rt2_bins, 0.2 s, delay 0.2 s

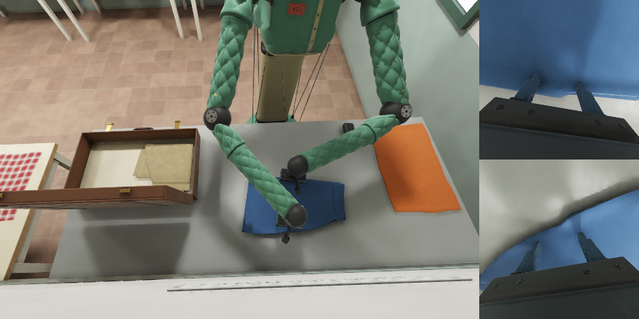R 925 -85 830, 0 0 -100, -17 -98 0, 70. L 722 -50 832, 0 0 -100, -18 -98 0, 69. Base. Camera 1096 -283 1894, -44 -1 -90, 2 100 -2

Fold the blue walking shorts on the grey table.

0 128 128 124 128 128 128 92 128 127 125 128 128 128 94 128 128 128
